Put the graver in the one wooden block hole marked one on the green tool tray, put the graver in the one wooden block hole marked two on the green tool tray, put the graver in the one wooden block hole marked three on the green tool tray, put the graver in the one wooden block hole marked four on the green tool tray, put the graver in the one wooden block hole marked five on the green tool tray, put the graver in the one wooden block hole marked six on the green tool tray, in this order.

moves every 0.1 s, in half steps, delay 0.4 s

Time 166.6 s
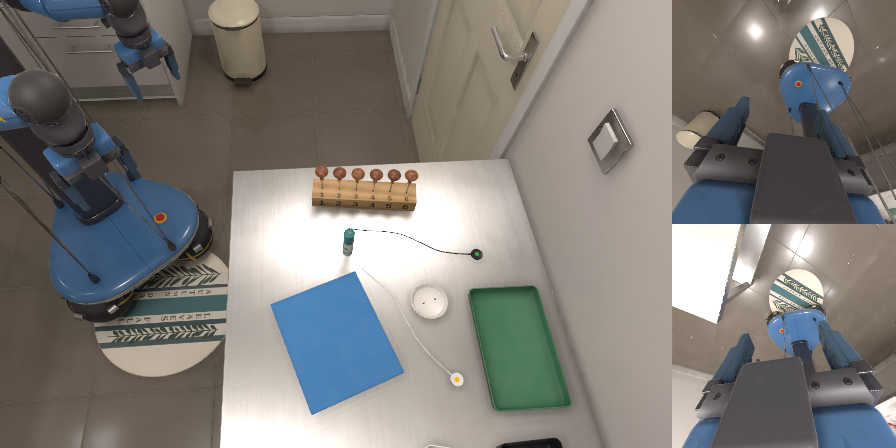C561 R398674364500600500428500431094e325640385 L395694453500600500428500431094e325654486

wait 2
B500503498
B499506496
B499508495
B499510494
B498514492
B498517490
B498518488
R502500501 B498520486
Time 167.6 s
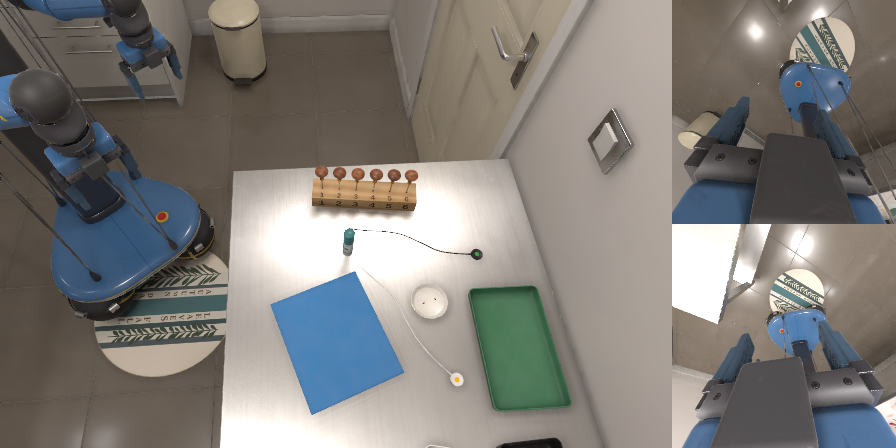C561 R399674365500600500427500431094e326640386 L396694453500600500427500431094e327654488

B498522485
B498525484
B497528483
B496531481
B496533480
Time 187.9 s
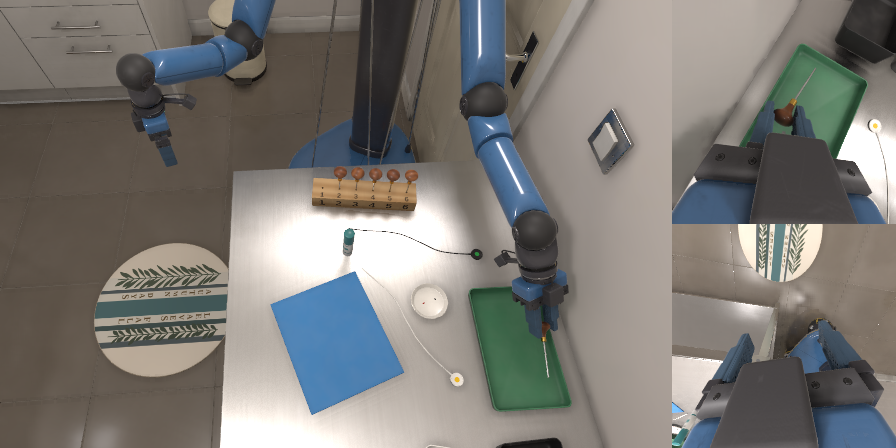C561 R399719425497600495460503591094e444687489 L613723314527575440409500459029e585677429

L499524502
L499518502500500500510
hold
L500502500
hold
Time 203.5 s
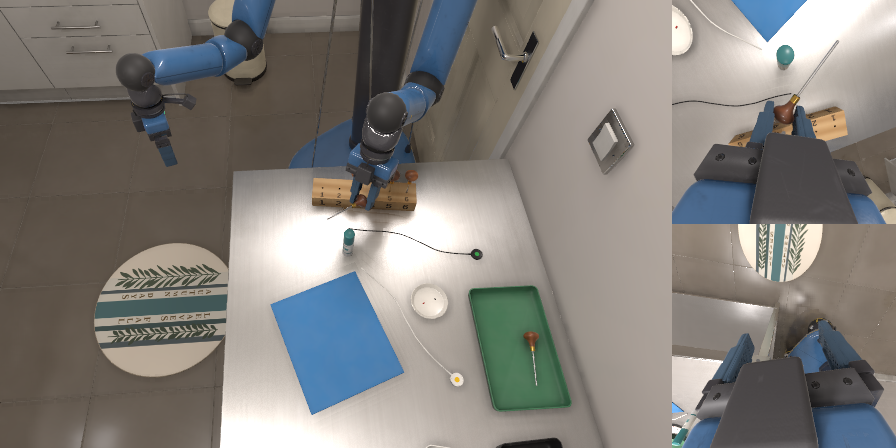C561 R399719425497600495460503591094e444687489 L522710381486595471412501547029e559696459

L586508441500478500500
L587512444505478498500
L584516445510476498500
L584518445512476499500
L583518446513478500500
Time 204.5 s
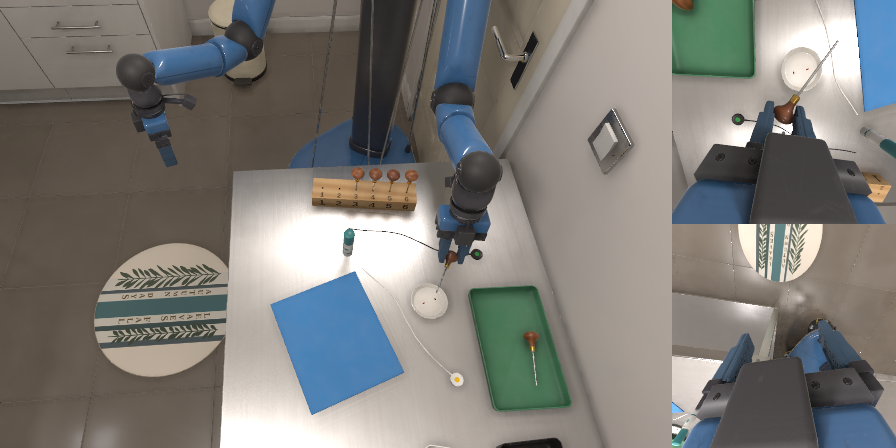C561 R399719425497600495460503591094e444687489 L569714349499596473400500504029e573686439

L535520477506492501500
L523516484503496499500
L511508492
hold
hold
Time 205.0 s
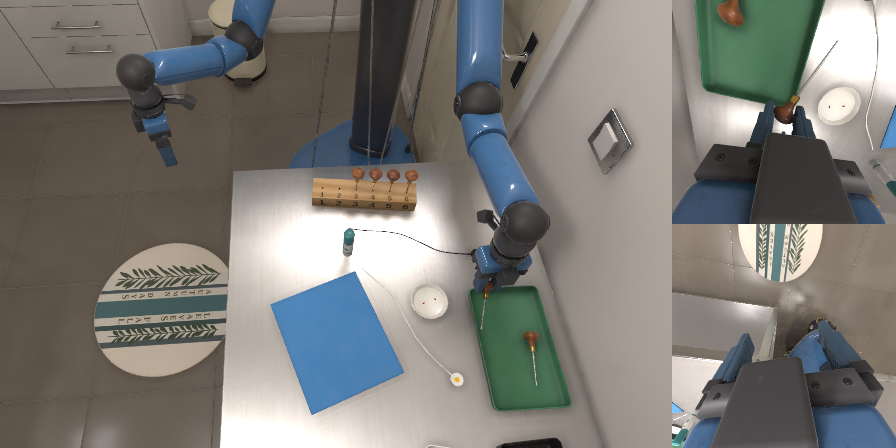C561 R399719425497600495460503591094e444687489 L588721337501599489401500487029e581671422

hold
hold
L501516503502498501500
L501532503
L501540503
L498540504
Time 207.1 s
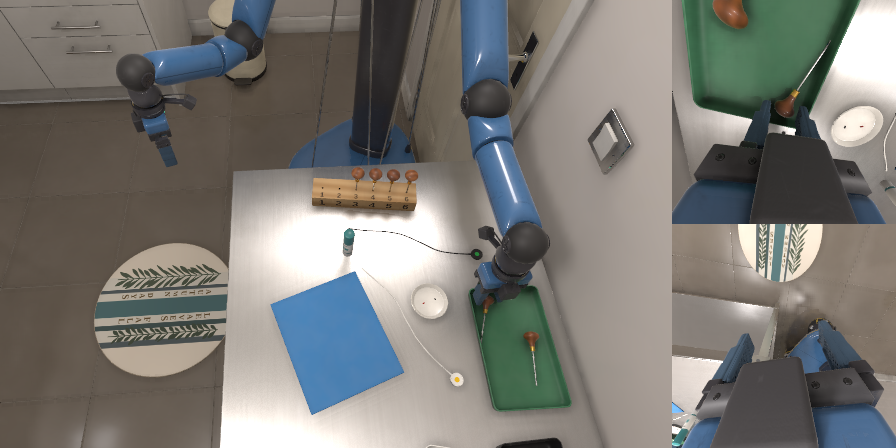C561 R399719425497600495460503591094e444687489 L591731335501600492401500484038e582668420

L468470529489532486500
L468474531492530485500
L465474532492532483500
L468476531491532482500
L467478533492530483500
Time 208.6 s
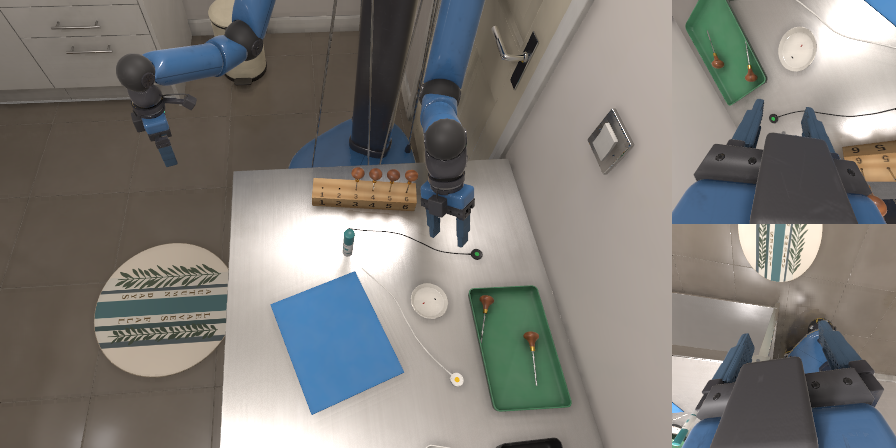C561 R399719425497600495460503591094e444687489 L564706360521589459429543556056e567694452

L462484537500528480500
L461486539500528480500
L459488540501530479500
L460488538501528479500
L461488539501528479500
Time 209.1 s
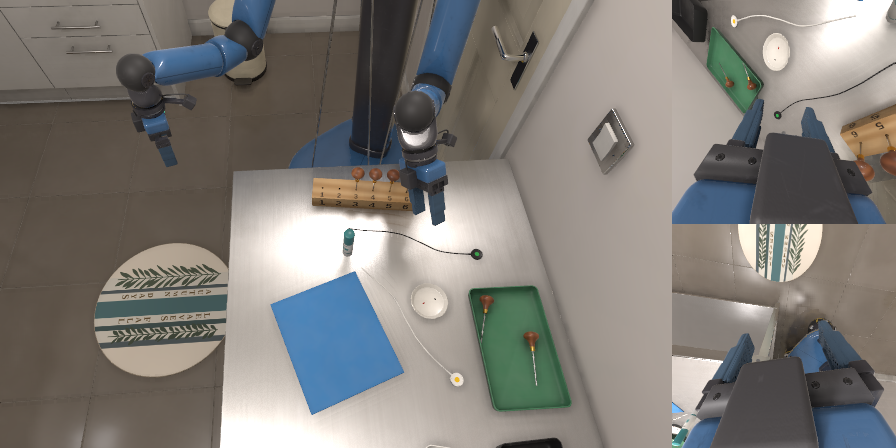C561 R399719425497600495460503591094e444687489 L554701370525583450458556572056e563697461

L461490541504528478500
L459492540504528478500
L460494538504528478500
L459494540504528478500
L459496540504528478500
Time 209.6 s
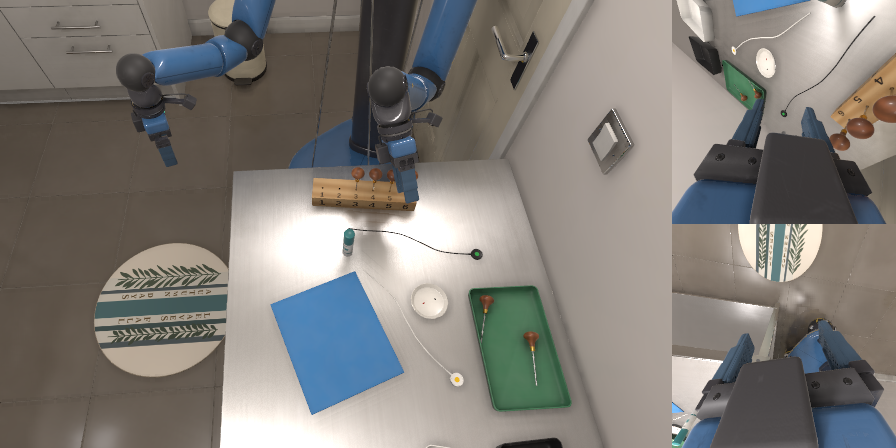C561 R399719425497600495460503591094e444687489 L543697381526578444492560579056e561699469

L461500541504528478500
L461502541506526478500
L461504541506526478500
L462506537504526478500
L464512534502522481500
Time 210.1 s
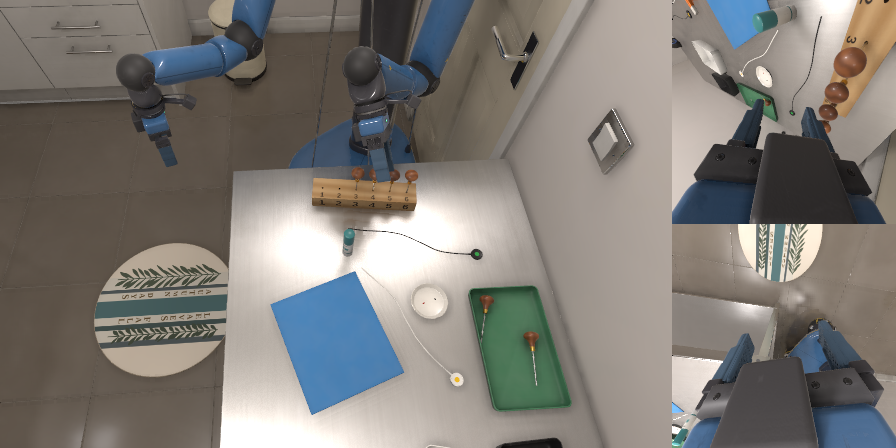C561 R399719425497600495460503591094e444687489 L531696392527574439527555579056e559700474

L467516533502518486500
L474518527502512492500
L480518519500508496500
L489512510
L496504505
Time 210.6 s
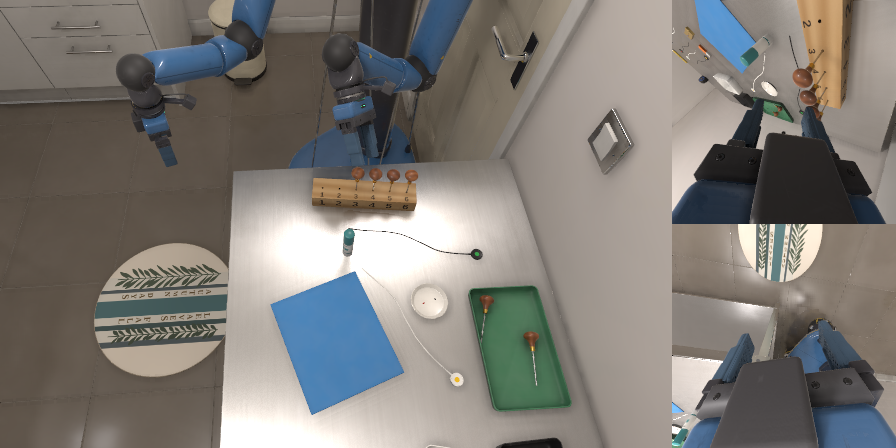C561 R399719425497600495460503591094e444687489 L520697403527571435556544571056e558701479

hold
hold
L503514493
L507530486499502502500
L509538480
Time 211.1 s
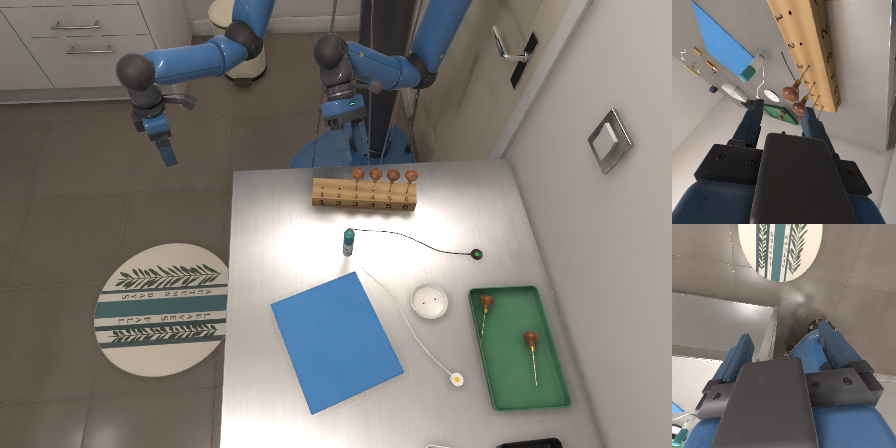C561 R399719425497600495460503591094e444687489 L515701408526570433562540567056e559701482

L509540480
L506534483
L503524488
hold
L502502501
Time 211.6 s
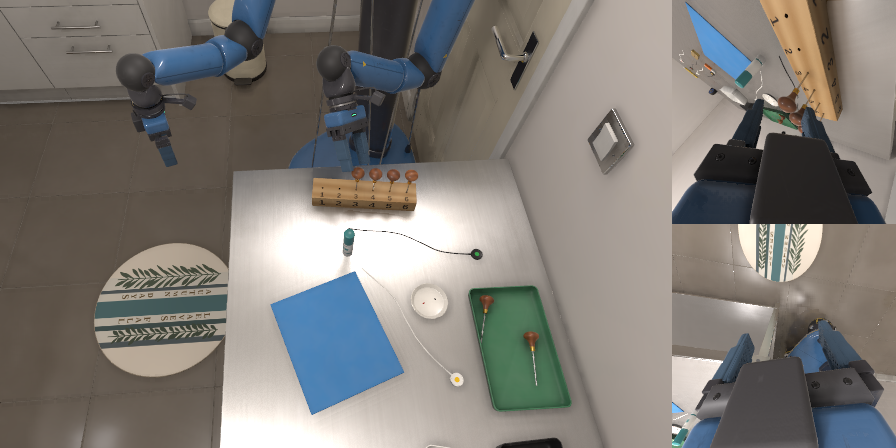C561 R399719425497600495460503591094e444687489 L517708404525570433562541566056e562702483

L502500501500500500460
L500500500500500500460
L500500500500500500460
hold
L500498500500500500460
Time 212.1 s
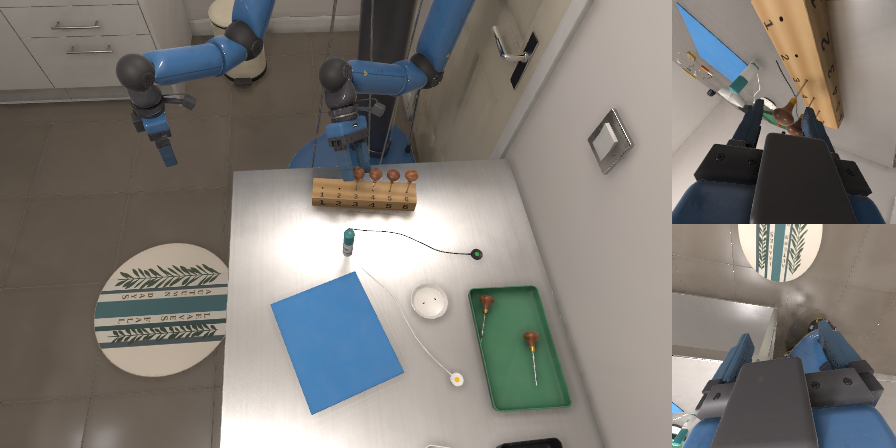C561 R399719425497600495460503591094e444687489 L518712402525570433563541566056e563702484

L500498500500500500468
L500496500
L500482500
L500462500
L499444502
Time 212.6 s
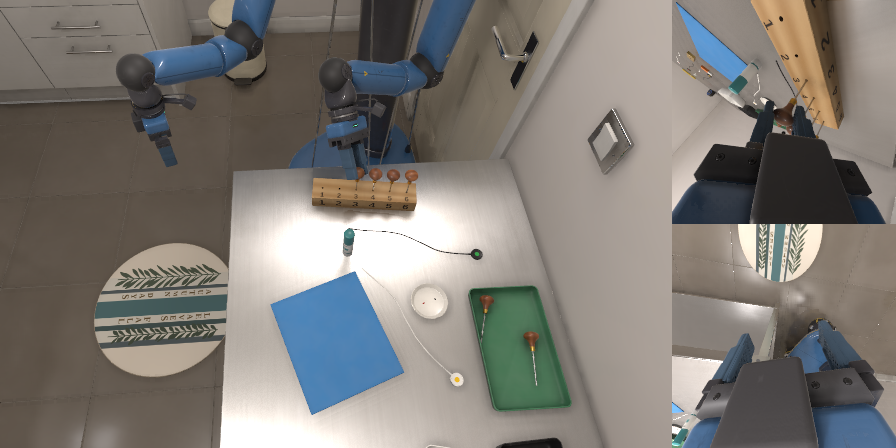C561 R399719425497600495460503591094e444687489 L518712402525570433562541566029e563702484

L504432497
L519436478499490506500
L536450457499480515500
L545468448498474519500
L545484446497472521500
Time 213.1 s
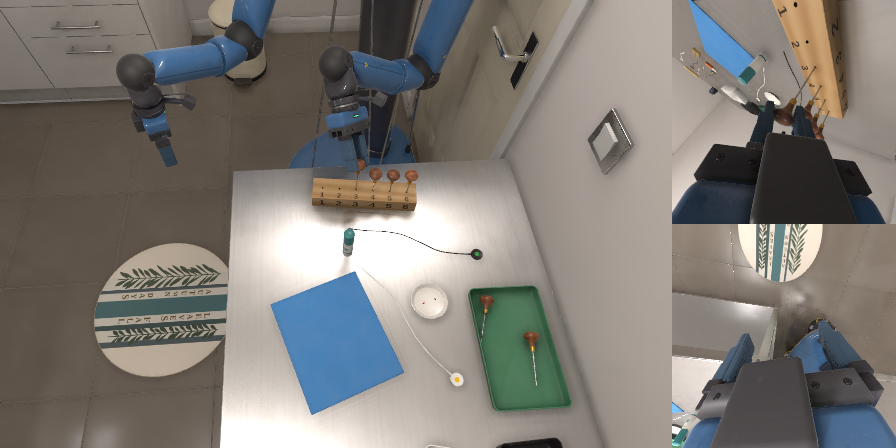C561 R399719425497600495460503591094e444687489 L518702402525570433563541566029e560702482

L545492446496472522500
L545496448495472524500
L545500448493472523500
L543502447493472523500
L543504447493472523500
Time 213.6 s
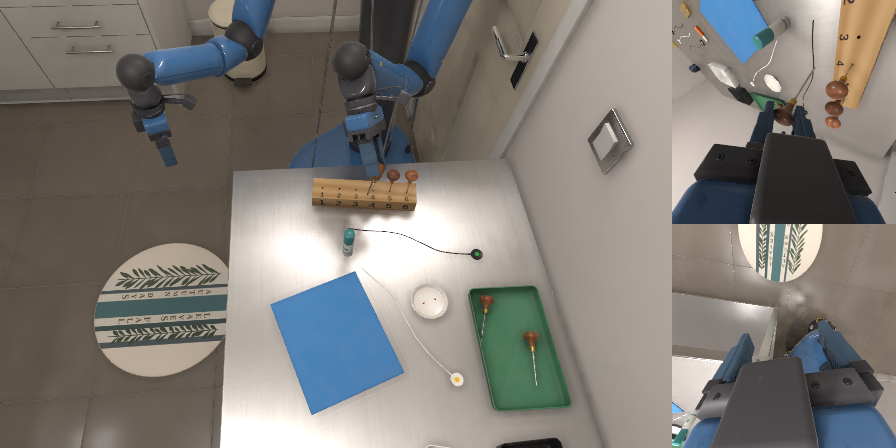C561 R399719425497600495460503591094e444687489 L528693390527573438540550577029e556699473

L544508450493472523500
L544508450493474523500
L544508450493474523500
L542508449492472523500
L542510449491472524500
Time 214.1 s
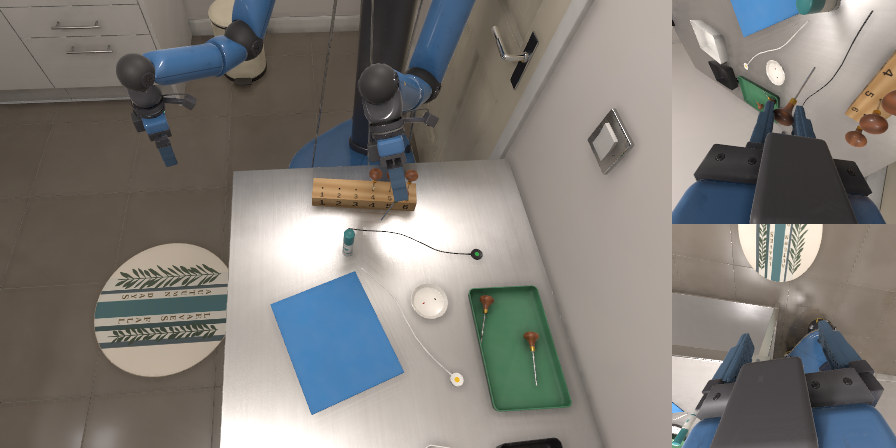C561 R399719425497600495460503591094e444687489 L540694375526576441506560580029e558697465

L542512449492474525500
L543514452493474523500
L543512452492474523500
L541514451491474524500
L541514451491474524500
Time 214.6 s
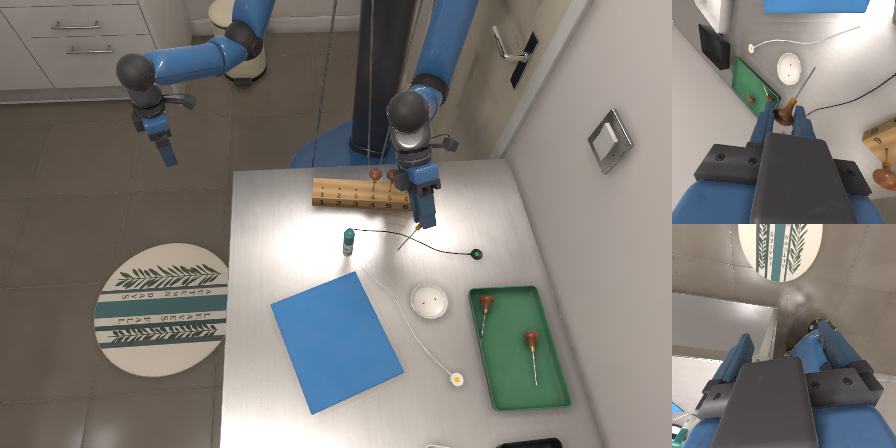C561 R399719425497600495460503591094e444687489 L552697361524578442471563572029e562696457

L540516453491474524500
L540516453492474525500
L540516453492474525500
L542518454491474524500
L540518453491474524500
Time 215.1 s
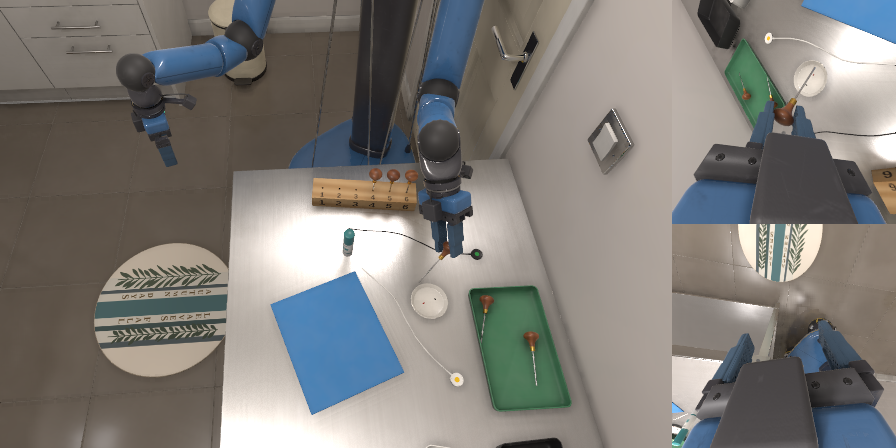C561 R399719425497600495460503591094e444687489 L564701347520579442440557556029e566693450

L539520454492476525500
L539520454491476524500
L539520454490474526500
L539522454492474527500
L538524456492476525500
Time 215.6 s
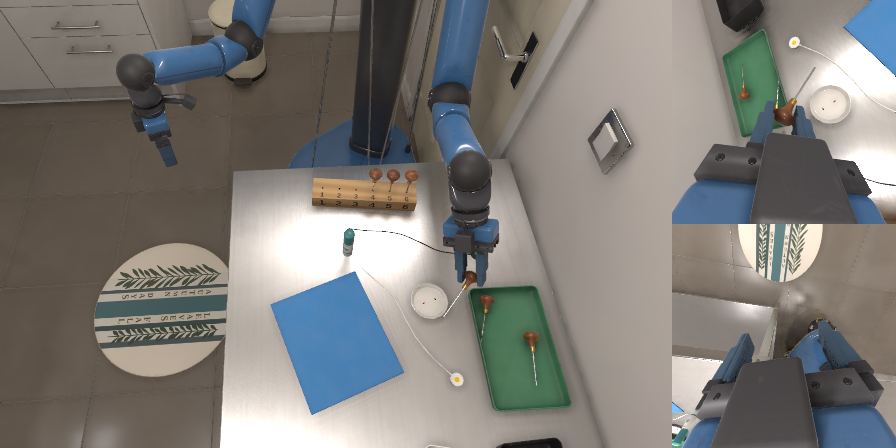C561 R399719425497600495460503591094e444687489 L575706333516579440416543533029e571689443

L538524456492476525500
L536524457492476525500
L535526459492478525500
L531528462494482522500
L530528465494484517500
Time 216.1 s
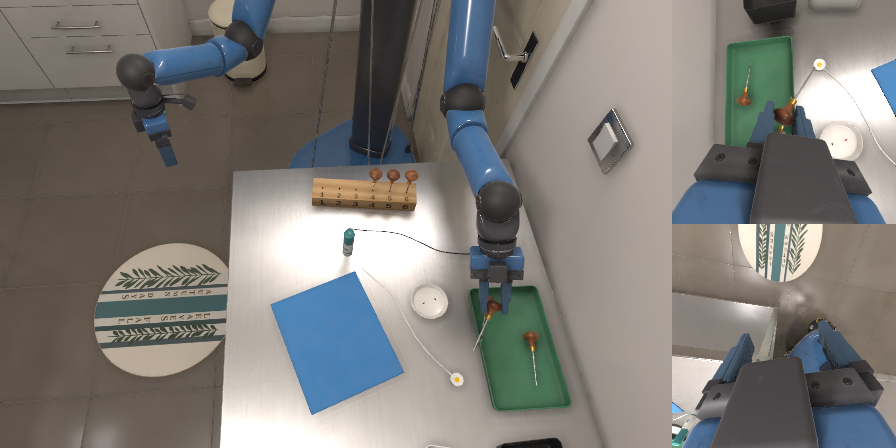C561 R399719425497600495460503591094e444687489 L586713320512577438403522509029e577684436

L524526472495488511500
L518520480497494505500
L510510489
hold
L499500502500500500500
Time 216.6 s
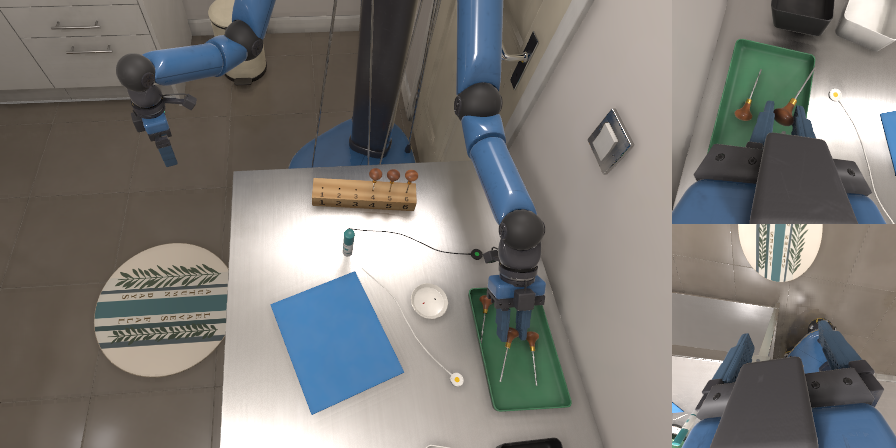C561 R399719425497600495460503591094e444687489 L596721309508576435401501489029e582677428

hold
L498502499
L498514499
L500526500
L500536500
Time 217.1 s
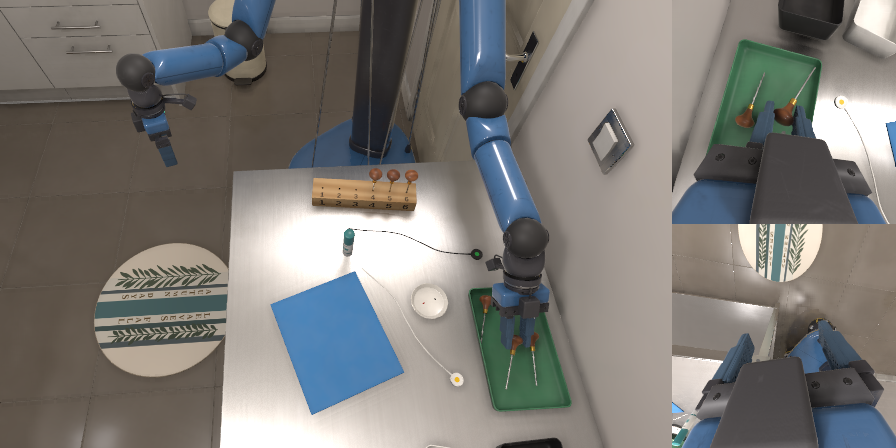C561 R399719425497600495460503591094e444687489 L598723307508576435401499487029e584673425

L500538500
L499532502
L499522502500500500510
L500510500
hold
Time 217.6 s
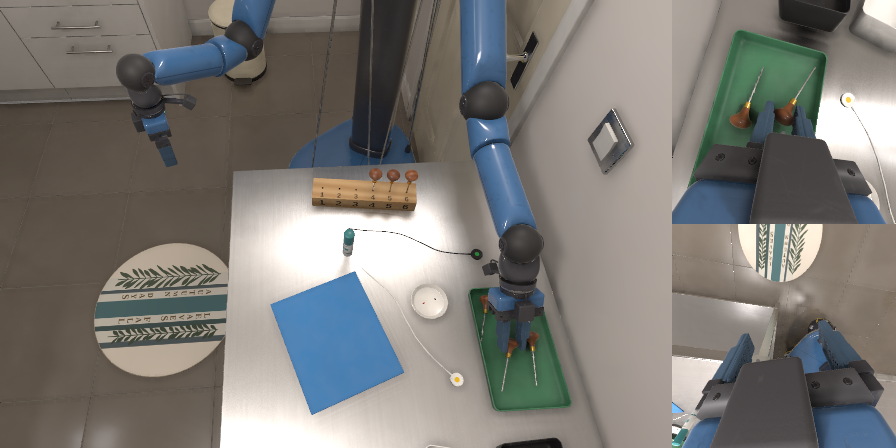C561 R399719425497600495460503591094e444687489 L598729307508576435401499487029e584672424

hold
L501496503
L502480501
L499462502501500498500
L490448513502506492500
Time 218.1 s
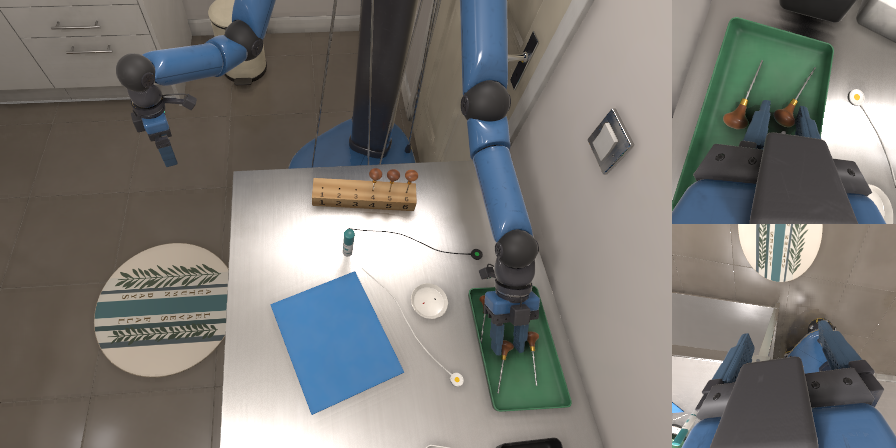C561 R399719425497600495460503591094e444687489 L597734307508575435401500487039e584671423

L480444528502512486500
L473448538505518480500
L469458543507522477517
L468464544508524473500
L465468545508526473500
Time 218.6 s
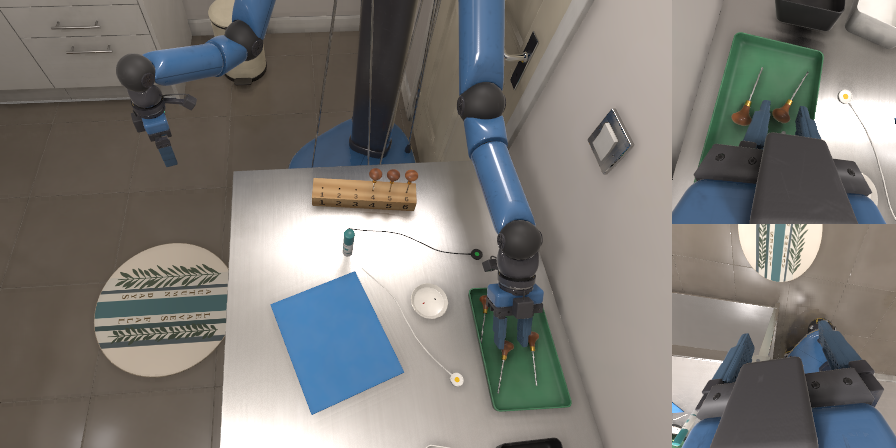C561 R399719425497600495460503591094e444687489 L596725309509576435401504491039e583674426

L464472547508526473500
L465474550508524473500
L465474550508524473500
L463476551508526473500
L463478551508526473500
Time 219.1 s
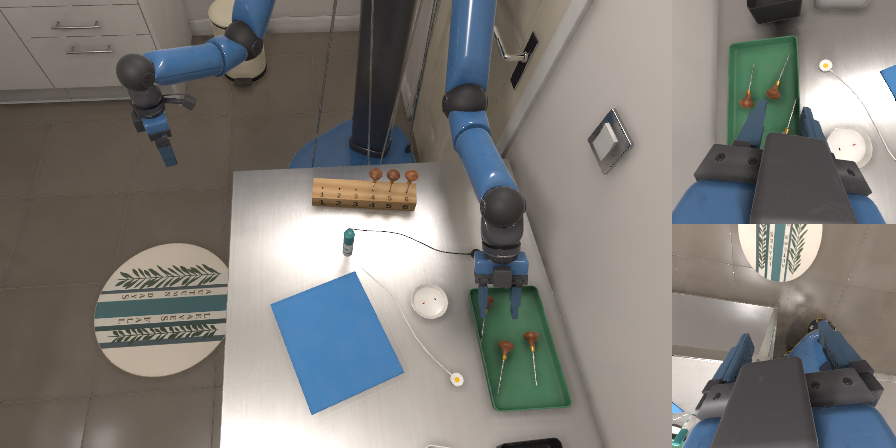C561 R399719425497600495460503591094e444687489 L587714321513577438405527513055e578684435

L463478551508526473500
L463478551510528474500
L462480553510526474500
L462482553508526473500
L462484553510528474500
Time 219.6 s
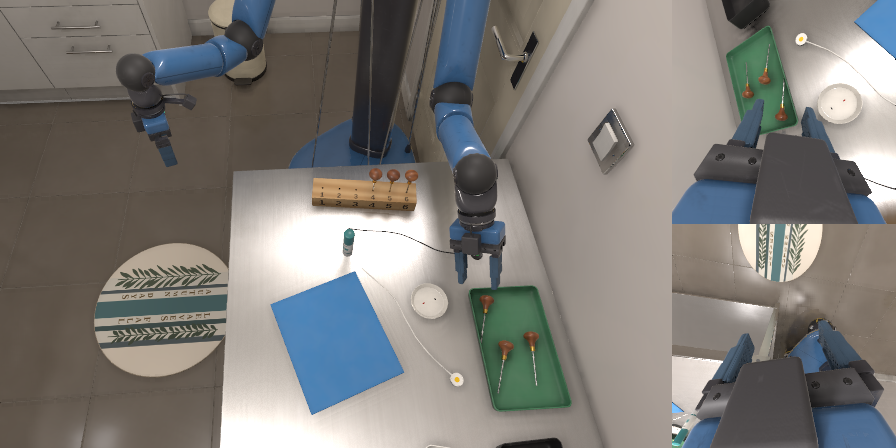C561 R399719425497600495460503591094e444687489 L577707336518578440420548537056e573690444

L462484553510528474500
L462484553510526474500
L461484554509526476500
L461484554509526476500
L460488556509528476500
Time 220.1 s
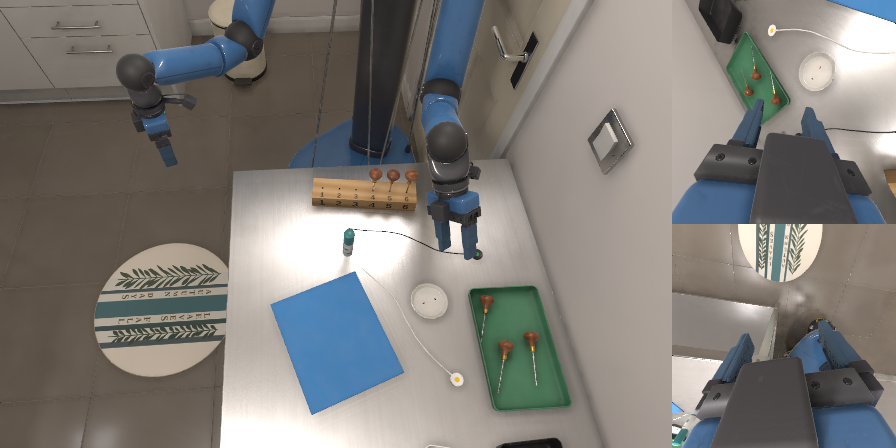C561 R399719425497600495460503591094e444687489 L567701350523578441447560560056e568694452

L460488556508528475500
L463490555508526475500
L461490554509526476500
L460492556509528476500
L460494556508528475500
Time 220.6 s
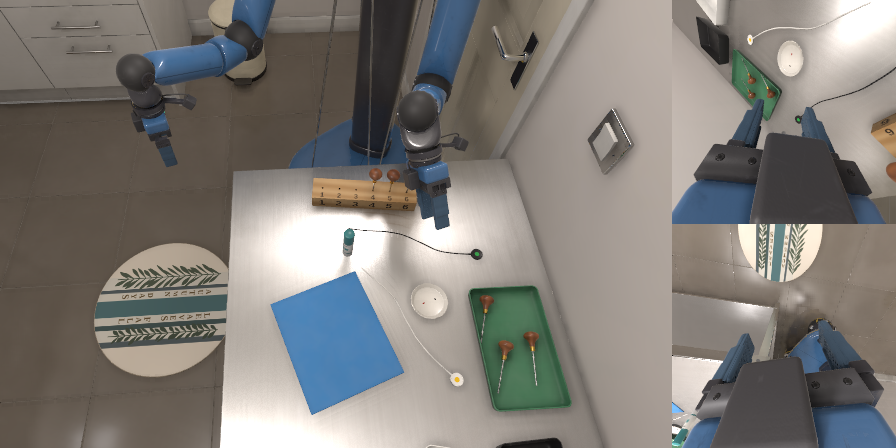C561 R399719425497600495460503591094e444687489 L556697366526577442480563575056e564697461

L459496558507528477500
L459496558507528477500
L461500559507528477500
L461502559507528477500
L460506556507528477500
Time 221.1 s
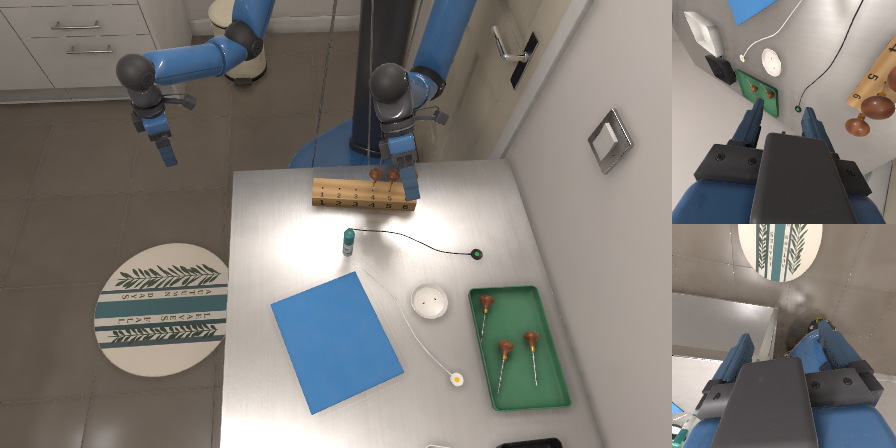C561 R399719425497600495460503591094e444687489 L545695381529575440515558580056e562700469

L461510554506526478500
L464516552504524482500
L467520546502520486500
L474520536501514494500
L481520526501508498500
